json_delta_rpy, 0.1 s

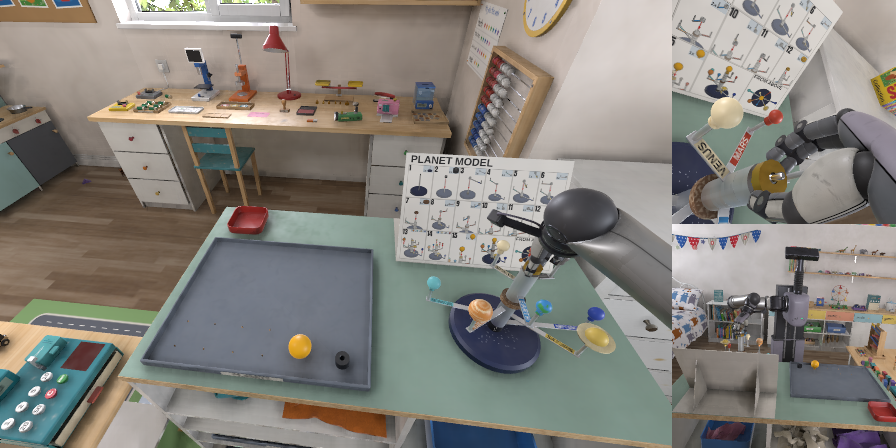R 436 -417 1031, 0 0 -100, 58 -81 0, 24, tips 13 21 105, 20 57 105, 5 58 105, -9 33 55. Base. Head -8 41. Camera 133 -14 1438, 75 -10 -65, -14 -99 0

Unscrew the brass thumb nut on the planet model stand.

{"arm": {"rotation": {"roll": 0.0, "pitch": -0.1, "yaw": 2.1}, "grip": 0.28, "thumb": {"thumb_x": 0.0, "thumb_y": 3.2, "thumb_z": 0.2}, "index": {"index_x": 0.1, "index_y": 3.4, "index_z": 0.1}, "middle": {"middle_x": -0.1, "middle_y": -2.3, "middle_z": -0.8}}}
